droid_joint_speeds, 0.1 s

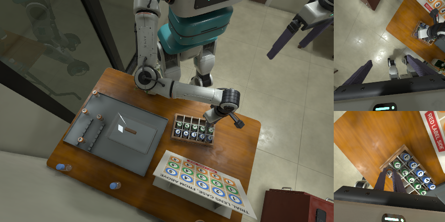R joints 60 24 -69 84 -118 95 49, 499 -118 59, 0 0 -100, 8 -100 0, 22. L joints 106 32 -74 97 -72 112 -109, 420 133 379, 0 0 -100, 0 -100 0, 128. Torso joints 366. Base. Camera 652 -419 852, -34 15 -93, 38 93 1

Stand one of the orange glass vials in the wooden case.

[0.00, 0.00, 0.00, 0.00, 0.00, 0.00, 0.00, 0.71, 0.00, 0.00, 0.00, 0.00, 0.00, 0.00, 0.00, 0.00, 0.000, 0.000, 0.000, 0.00]
